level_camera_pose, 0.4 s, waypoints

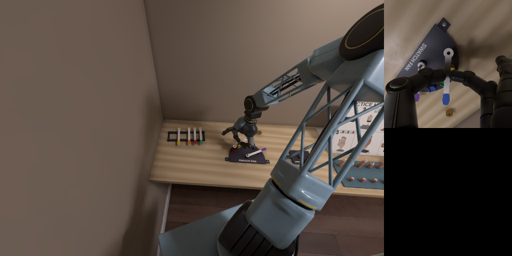R 265 797 620, -8 100 -2, -56 -3 83, 4, tips 0 -16 158, 30 101 174, 0 12 160, -30 100 173. Camera 868, 0 74 68, 100 0 0
R566699405492600498444497583004t500500500i500500500m500500500r500500500

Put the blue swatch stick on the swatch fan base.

R582702400490599495420495559000t500504498m500494497
